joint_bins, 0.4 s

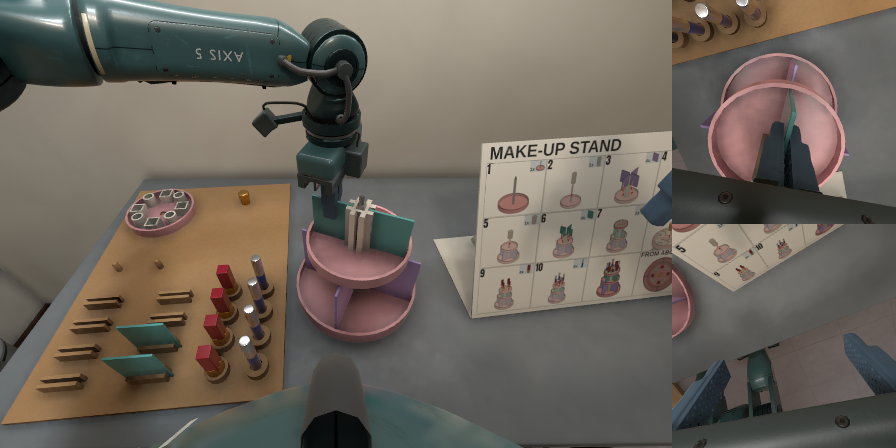R joints 137 80 -102 121 -64 115 -125, 302 -351 319, -1 -1 -100, -16 -99 1, 110. L joints 111 13 -106 89 -69 81 -40, 453 6 194, 0 0 -100, 93 -37 0, 3. Torso joints 318. Base. Camera 111 0 499, 71 0 -70, 0 -100 0

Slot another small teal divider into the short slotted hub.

128 128 128 128 128 128 128 255 128 128 128 128 128 128 128 49 128 128 128 128
